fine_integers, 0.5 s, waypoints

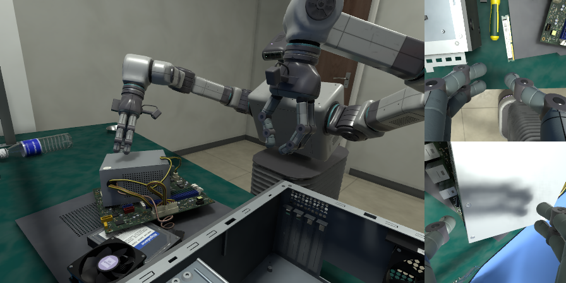R 884 -62 126, 39 33 -86, 30 83 46, 96, tips 0 -57 146, 12 56 147, -12 56 147. L 718 293 215, 14 -3 -99, -6 -100 2, 21, tips 0 19 146, 12 -18 147, -12 -18 146. Camera 1114 528 355, -65 -70 -31, -74 67 5
88401,-6220,12594,5580,26873,6028,9578,0,-5701,14552,1151,5607,14692,-1152,5566,14674,71791,29305,21546,31070,-867,2209,2062,0,1950,14583,1152,-1814,14653,-1152,-1830,14640

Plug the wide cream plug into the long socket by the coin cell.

88659,-5650,12662,5583,26870,6028,9625,0,-5642,14561,1151,5640,14688,-1151,5641,14659,71803,29289,21539,31089,-831,2210,2068,0,1946,14589,1151,-1798,14645,-1151,-1875,14693
